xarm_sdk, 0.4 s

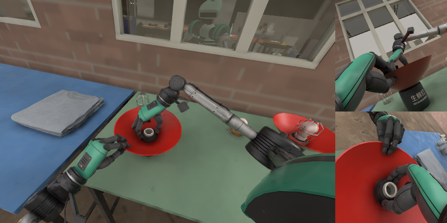R 497 -212 99, -1 -1 -100, 24 97 -1, 49, tips 14 15 124, 25 79 125, 6 80 125, -10 40 61, -21 40 55. L 457 -106 116, 29 -88 -38, -21 33 -92, 0, tips 15 -42 123, 24 -51 125, 6 -54 124, -10 -43 56, -22 -42 51. Base. Head -32 28. Camera 153 -48 488, 66 -46 -59, -52 -85 9
right.set_servo_cartesian([496.9, -211.6, 98.7, -179.4, -0.5, 165.8])
right.set_gripper_position(433)
right.move_thumb(13.9, 15.3, 124.4)
right.move_index(24.8, 79.0, 125.2)
right.move_middle(6.3, 79.6, 124.8)
right.move_ring(-9.8, 40.4, 61.3)
right.move_little(-20.8, 39.9, 55.3)
left.set_servo_cartesian([457.4, -106.0, 116.0, -112.3, -4.9, -159.9])
left.set_gripper_position(0)
left.move_thumb(14.6, -42.5, 123.2)
left.move_index(23.9, -51.1, 125.1)
left.move_middle(6.2, -54.4, 124.1)
left.move_ring(-10.2, -42.7, 55.7)
left.move_little(-21.9, -41.7, 51.0)
base.move(0.0, 0.0, 0.0)
head.move(-31.7, 28.3)

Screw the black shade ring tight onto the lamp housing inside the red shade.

right.set_servo_cartesian([496.0, -212.4, 95.0, -179.2, 0.0, 114.1])
right.set_gripper_position(301)
right.move_thumb(19.6, 63.7, 106.2)
right.move_index(21.4, 52.3, 119.2)
right.move_middle(5.8, 54.7, 116.9)
right.move_ring(-9.8, 41.2, 56.6)
right.move_little(-21.1, 40.7, 52.0)
left.set_servo_cartesian([457.6, -106.1, 116.1, -112.1, -5.0, -159.9])
left.move_thumb(23.2, -79.5, 101.1)
left.move_index(15.8, -23.4, 108.2)
left.move_middle(4.3, -33.3, 110.1)
left.move_ring(-10.4, -42.9, 55.4)
left.move_little(-21.5, -41.7, 51.0)
base.move(0.1, -0.1, 0.0)
head.move(-31.6, 28.3)
